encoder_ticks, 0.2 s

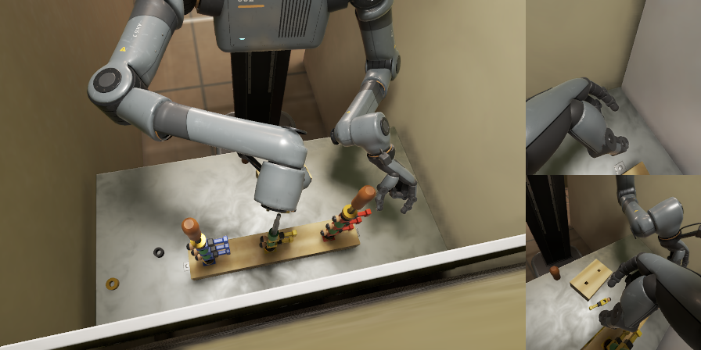R joints 75 41 -59 92 112 -95 -49, 494 -30 266, -10 -30 -95, -53 82 -20, 26, tips 17 17 123, 26 75 125, 6 44 75, -13 41 66. L joints 1 30 -26 121 -18 -91 132, 543 279 167, 66 -16 -73, -8 -99 14, 29, tips 17 -15 123, 26 -78 125, 6 -43 75, -13 -40 66. Torso joints 615. Camera 770 -117 949, -40 8 -91, 10 99 4
2900,2510,1375,3100,3323,972,1494,26,17,17,123,26,75,125,6,44,75,-13,41,66,2060,2389,1757,3425,1847,1015,3556,29,17,-15,123,26,-78,125,6,-43,75,-13,-40,66,615

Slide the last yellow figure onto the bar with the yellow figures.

2896,2449,1348,3078,3284,967,1410,26,17,17,123,26,75,124,6,44,74,-13,41,66,2060,2389,1757,3425,1848,1015,3555,29,17,-15,123,26,-78,125,6,-44,74,-13,-40,66,615
